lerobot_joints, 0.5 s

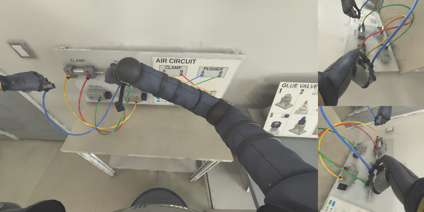R joints 66 -2 -64 95 27 -78 -8, 547 165 298, 63 -13 -77, 24 97 4, 2, tips 18 34 105, 18 58 107, 6 45 62, -10 43 56, -22 42 51. L joints 22 67 -1 72 113 -73 -109, 559 525 252, 65 -1 -76, -17 97 -16, 3, tips 18 -33 107, 18 -58 108, 7 -45 63, -10 -43 56, -22 -42 51. Torso joints 795. Base. Camera 127 2 651, 64 1 -77, 2 -100 0
{"right_j1.pos": 66.4, "right_j2.pos": -2.2, "right_j3.pos": -64.3, "right_j4.pos": 95.5, "right_j5.pos": 27.2, "right_j6.pos": -78.4, "right_j7.pos": -8.2, "right_grip.pos": 3, "right_thumb_x.pos": 18.3, "right_thumb_y.pos": 34.3, "right_thumb_z.pos": 105.2, "right_index_x.pos": 18.4, "right_index_y.pos": 58.4, "right_index_z.pos": 107.3, "right_middle_x.pos": 6.1, "right_middle_y.pos": 45.2, "right_middle_z.pos": 62.3, "right_ring_x.pos": -10.4, "right_ring_y.pos": 43.2, "right_ring_z.pos": 55.8, "right_little_x.pos": -21.8, "right_little_y.pos": 41.9, "right_little_z.pos": 51.0, "left_j1.pos": 22.4, "left_j2.pos": 66.6, "left_j3.pos": -1.2, "left_j4.pos": 71.9, "left_j5.pos": 113.1, "left_j6.pos": -72.6, "left_j7.pos": -109.3, "left_grip.pos": 4, "left_thumb_x.pos": 17.7, "left_thumb_y.pos": -33.1, "left_thumb_z.pos": 106.6, "left_index_x.pos": 18.1, "left_index_y.pos": -58.4, "left_index_z.pos": 108.2, "left_middle_x.pos": 6.6, "left_middle_y.pos": -44.8, "left_middle_z.pos": 62.6, "left_ring_x.pos": -10.1, "left_ring_y.pos": -42.8, "left_ring_z.pos": 56.0, "left_little_x.pos": -21.8, "left_little_y.pos": -41.9, "left_little_z.pos": 50.8, "t1.pos": 794.7, "forward.pos": 0.0, "left.pos": 0.0, "turn_left.pos": 0.0}

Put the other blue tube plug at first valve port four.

{"right_j1.pos": 74.4, "right_j2.pos": -4.9, "right_j3.pos": -73.8, "right_j4.pos": 83.3, "right_j5.pos": 38.1, "right_j6.pos": -59.2, "right_j7.pos": -9.8, "right_grip.pos": 0, "right_thumb_x.pos": 20.3, "right_thumb_y.pos": 54.2, "right_thumb_z.pos": 93.3, "right_index_x.pos": 23.3, "right_index_y.pos": 37.4, "right_index_z.pos": 94.3, "right_middle_x.pos": 6.2, "right_middle_y.pos": 44.8, "right_middle_z.pos": 62.6, "right_ring_x.pos": -10.1, "right_ring_y.pos": 42.6, "right_ring_z.pos": 55.8, "right_little_x.pos": -21.2, "right_little_y.pos": 41.4, "right_little_z.pos": 51.1, "left_j1.pos": 20.1, "left_j2.pos": 55.7, "left_j3.pos": -3.2, "left_j4.pos": 61.7, "left_j5.pos": 113.4, "left_j6.pos": -72.2, "left_j7.pos": -123.8, "left_grip.pos": 0, "left_thumb_x.pos": 17.7, "left_thumb_y.pos": -41.0, "left_thumb_z.pos": 101.6, "left_index_x.pos": 20.2, "left_index_y.pos": -48.5, "left_index_z.pos": 102.3, "left_middle_x.pos": 6.5, "left_middle_y.pos": -44.7, "left_middle_z.pos": 62.7, "left_ring_x.pos": -10.6, "left_ring_y.pos": -43.3, "left_ring_z.pos": 55.6, "left_little_x.pos": -21.3, "left_little_y.pos": -42.0, "left_little_z.pos": 50.9, "t1.pos": 795.9, "forward.pos": 0.0, "left.pos": 0.0, "turn_left.pos": 0.0}
